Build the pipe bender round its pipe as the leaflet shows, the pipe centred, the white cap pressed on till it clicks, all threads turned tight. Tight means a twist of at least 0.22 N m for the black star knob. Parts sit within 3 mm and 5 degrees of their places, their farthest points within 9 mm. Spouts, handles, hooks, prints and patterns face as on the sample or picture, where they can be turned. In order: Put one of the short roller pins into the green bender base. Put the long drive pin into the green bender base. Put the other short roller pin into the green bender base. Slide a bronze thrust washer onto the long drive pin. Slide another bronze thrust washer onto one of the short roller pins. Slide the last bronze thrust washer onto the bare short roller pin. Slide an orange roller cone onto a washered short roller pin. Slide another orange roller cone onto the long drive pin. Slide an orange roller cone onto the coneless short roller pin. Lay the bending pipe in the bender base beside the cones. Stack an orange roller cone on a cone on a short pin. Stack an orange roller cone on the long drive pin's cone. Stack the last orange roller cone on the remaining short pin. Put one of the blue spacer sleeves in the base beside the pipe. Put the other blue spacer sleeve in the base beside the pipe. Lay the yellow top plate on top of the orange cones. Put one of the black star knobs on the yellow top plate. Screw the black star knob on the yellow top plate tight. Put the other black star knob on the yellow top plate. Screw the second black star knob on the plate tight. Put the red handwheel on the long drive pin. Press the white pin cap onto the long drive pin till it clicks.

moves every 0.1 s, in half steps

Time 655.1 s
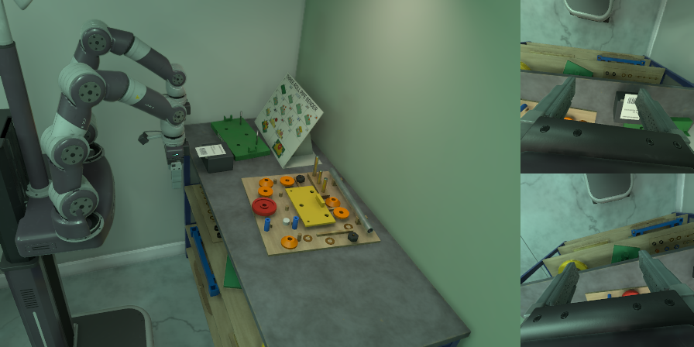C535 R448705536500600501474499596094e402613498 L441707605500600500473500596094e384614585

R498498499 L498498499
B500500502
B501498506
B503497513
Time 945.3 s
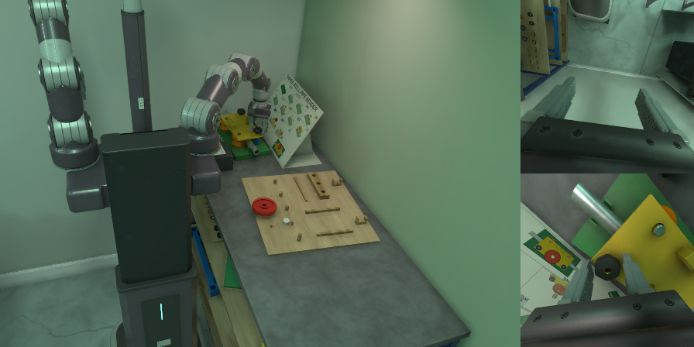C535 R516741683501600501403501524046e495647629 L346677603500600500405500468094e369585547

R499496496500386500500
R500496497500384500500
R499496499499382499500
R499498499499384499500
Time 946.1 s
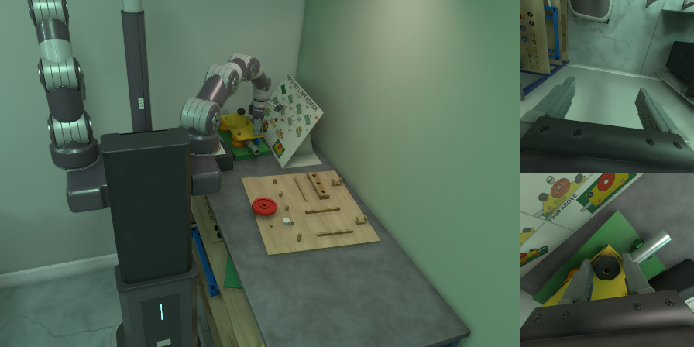C535 R516741683500600501485501401046e495647628 L346677603500600500405500468094e369585547

R499498499500384500500
R497498497500386500500
R499498496500384500500
R500496497501394499500
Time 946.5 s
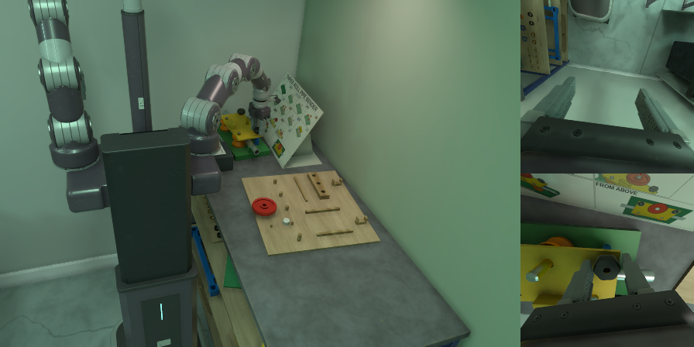C535 R516742683500600501570500429046e495647629 L346677603500600500405500468094e369585547

R499496499501434499500
hold
hold
R500498497500500500460
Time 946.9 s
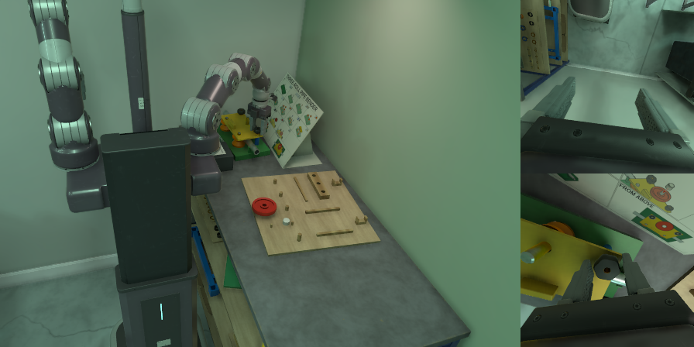C535 R516741683501600501583500444046e495646628 L346677603500600500405500468094e369585547

R500498497500500500460
R499498496500500500463
hold
R499498496500512500500
R499498496500552500500
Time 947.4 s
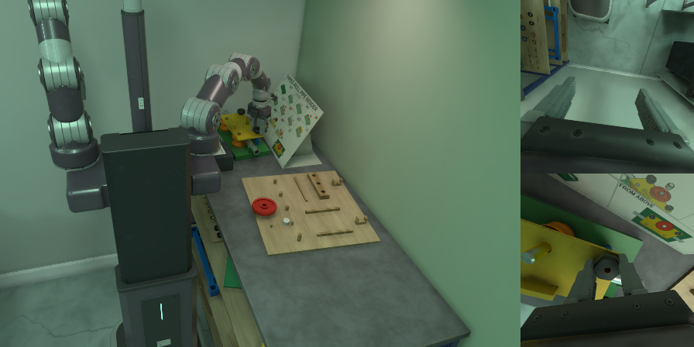C535 R516741683501600501583500444037e495646628 L346677603500600500405500468094e369585547

R499498496500592500500
R500498497501612501500
R500498497501616501500
R500498497501618501500
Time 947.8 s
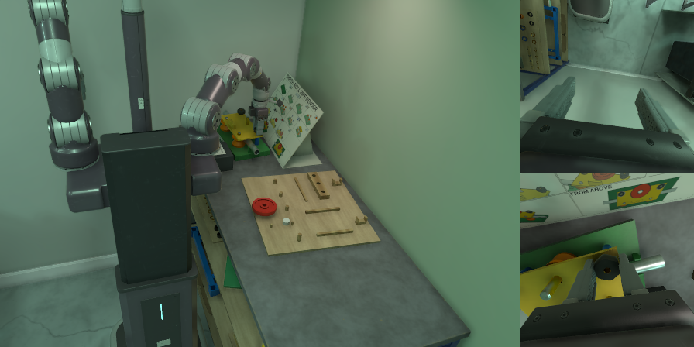C535 R516741683501600501522501402037e495647629 L346677603500600500405500468094e369585547

R500498497501616501500
R500498497503616500500
R500498497503616500500
R500498497503616500500
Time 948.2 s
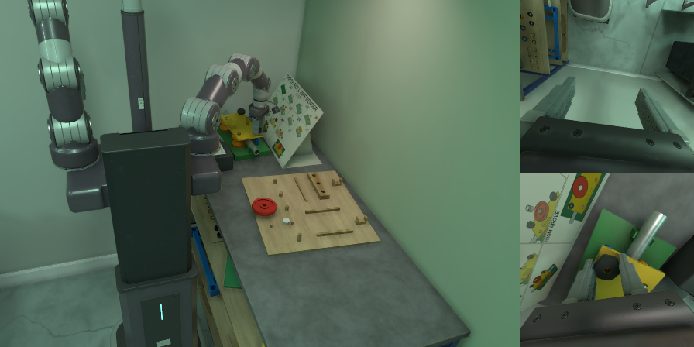C535 R516741683501600500443501418037e495647629 L346677603500600500405500468094e369585547

R500498497503616500500
R500498497503616500500
R500498497503616500500
R500498497501618499500
